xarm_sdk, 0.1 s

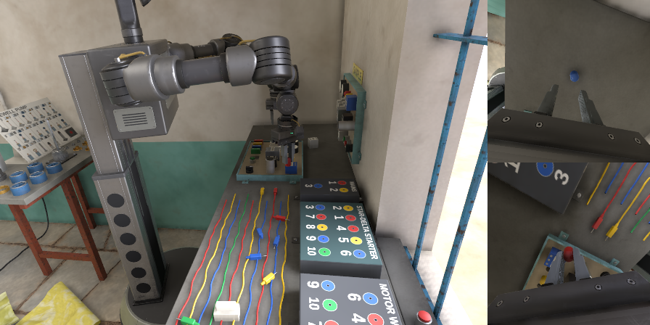R 527 -127 97, -1 0 -100, -90 -44 1, 18. L 591 381 71, 0 0 -100, 98 -21 0, 40. Base. Camera 313 -1071 555, 5 90 -43, 99 -10 -8
right.set_servo_cartesian([527.4, -127.4, 96.7, 179.7, 0.0, -63.8])
right.set_gripper_position(136)
left.set_servo_cartesian([590.7, 381.1, 71.3, -179.8, 0.3, 78.0])
left.set_gripper_position(306)
base.move(0.0, 0.0, 0.0)

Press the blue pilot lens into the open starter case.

right.set_servo_cartesian([547.3, -66.3, 96.5, 180.1, -0.1, -64.3])
right.set_gripper_position(72)
left.set_servo_cartesian([601.3, 397.9, 56.0, -179.9, -0.2, 78.2])
